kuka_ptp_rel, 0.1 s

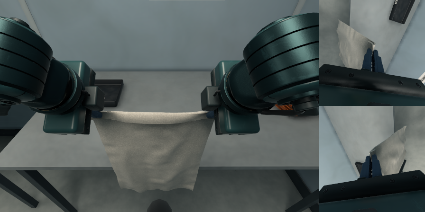R joints 122 40 -95 140 -97 88 9, 369 -115 1155, 59 0 -81, -81 0 -59, 4. L joints 112 46 -85 141 80 -94 5, 370 139 1154, 59 0 -81, 81 0 59, 4. Torso joints 446. Base. Head 0 40. Camera 114 0 1384, 77 0 -64, 0 -100 0

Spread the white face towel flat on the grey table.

R: PTP_REL {A1 -1.97, A2 -0.06, A3 -1.85, A4 0.45, A5 -2.46, A6 -1.07, A7 0.93}
R: GRIP(0.0)
L: PTP_REL {A1 -2.15, A2 -0.02, A3 -1.93, A4 0.48, A5 -2.72, A6 0.88, A7 0.73}
L: GRIP(1.4)
